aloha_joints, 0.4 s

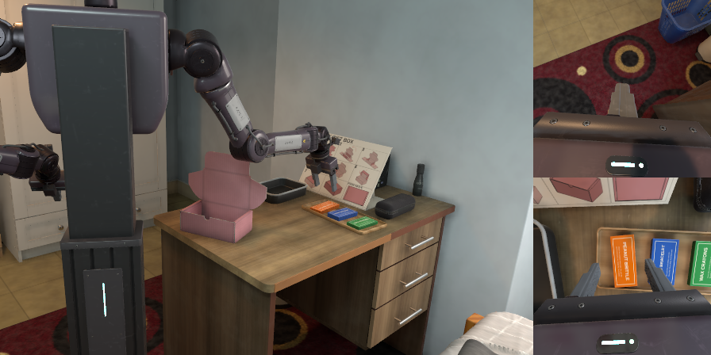R joints 16 26 48 61 -9 -69 14, 426 -710 101, 20 -30 -93, -83 -56 0, 68. L joints -22 46 -35 121 21 -48 39, 389 203 94, 64 0 -77, 0 -100 0, 0. Torso joints 801. Base. Camera -1108 -139 610, 93 -21 -29, -21 -98 4
[-0.391, 0.810, -0.619, 2.110, 0.368, -0.843, 0.677, 0.00, 0.273, 0.452, 0.830, 1.058, -0.164, -1.203, 0.239, 0.62, 0.801, 0.000, 0.000, 0.000]

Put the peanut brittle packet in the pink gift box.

[-0.396, 0.822, -0.609, 2.132, 0.363, -0.859, 0.683, 0.00, 0.272, 0.452, 0.832, 1.079, -0.175, -1.222, 0.249, 0.62, 0.785, 0.000, 0.000, 0.000]
